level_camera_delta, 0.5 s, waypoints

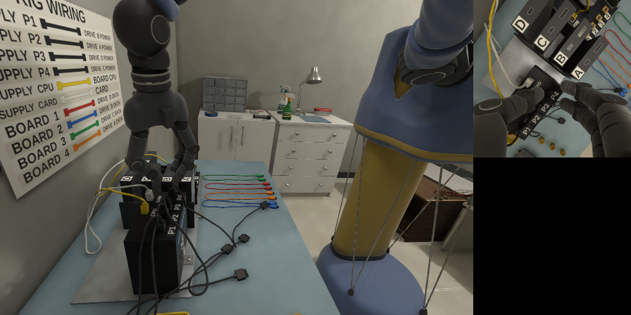R -134 223 405, 2 99 17, 75 -13 65, 24, tips 0 -24 177, 15 22 178, -15 23 178. Base. Camera 1231, 3 41 91, 100 -7 0

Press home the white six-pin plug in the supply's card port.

R496482500500500500501t500500500i500500500m500500500
